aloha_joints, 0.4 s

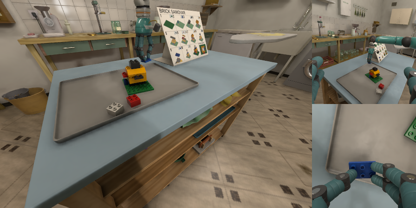R joints 81 68 -59 65 -94 86 96, 588 -427 851, 1 -1 -100, -15 99 -1, 22, tips 0 -20 146, 12 19 147, -12 19 147. L joints 21 52 31 141 -72 55 -104, 378 175 1136, 46 -89 -7, -89 -46 4, 126, tips 0 75 145, 12 -74 147, -12 -74 147. Torso joints 433. Base. Head -46 38. Camera 163 -62 981, 55 -57 -61, -72 -70 0
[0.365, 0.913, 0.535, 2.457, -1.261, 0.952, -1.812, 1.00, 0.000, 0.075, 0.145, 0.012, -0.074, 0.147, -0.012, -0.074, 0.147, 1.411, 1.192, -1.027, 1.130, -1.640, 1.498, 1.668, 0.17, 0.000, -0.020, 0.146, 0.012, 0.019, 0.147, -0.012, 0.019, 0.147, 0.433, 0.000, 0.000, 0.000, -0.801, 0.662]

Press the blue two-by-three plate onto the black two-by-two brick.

[0.365, 0.913, 0.535, 2.457, -1.262, 0.952, -1.811, 1.00, 0.000, 0.075, 0.145, 0.012, -0.074, 0.147, -0.012, -0.074, 0.147, 1.410, 1.306, -0.994, 1.565, -1.594, 1.566, 1.511, 0.06, 0.000, 0.005, 0.135, 0.012, 0.001, 0.140, -0.012, 0.001, 0.140, 0.433, 0.000, 0.000, 0.000, -0.801, 0.662]
